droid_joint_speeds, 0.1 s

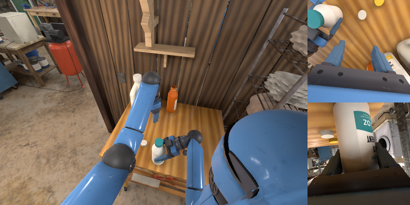R joints 38 -10 117 60 -110 -82, 385 -226 942, 36 76 -55, -90 43 1, 73. L joints -49 61 53 0 -114 -40, 505 -264 1105, 1 0 -100, 100 3 1, 64. Torso joints 711. Camera 102 -42 1641, 62 -36 -69, -50 -86 0

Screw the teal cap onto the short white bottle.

[0.00, 0.00, 0.00, 0.00, 0.00, 0.00, 0.00, 0.00, 0.01, -0.01, 0.00, 0.01, 0.00, 0.31, 0.000]
